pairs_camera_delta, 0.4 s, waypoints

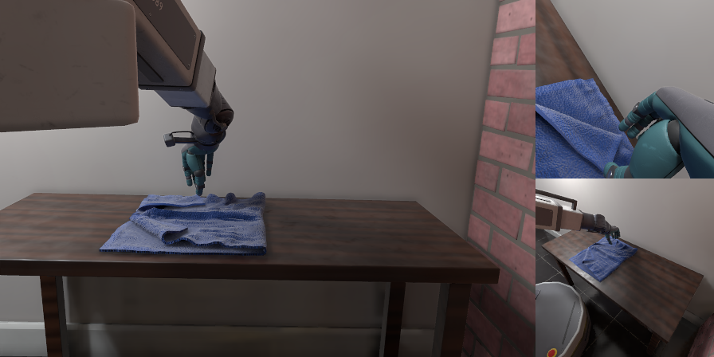R -168 15 1022, 1 92 39, -43 -35 83, 42, tips 15 20 122, 21 76 123, 4 76 123, -12 76 119, -28 78 107. Camera 310, 3 -97 -23

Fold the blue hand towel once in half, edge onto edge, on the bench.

position x=+1 y=+32 z=+3 rotation rx=+0.9 ry=-0.1 rz=+0.3 grip=-5 thumb thumb_x=+0 thumb_y=+3 thumb_z=+0 index index_x=+0 index_y=-1 index_z=+0 middle middle_x=+0 middle_y=-2 middle_z=+0 ring ring_x=+0 ring_y=-3 ring_z=+0 little little_x=+0 little_y=-3 little_z=+0
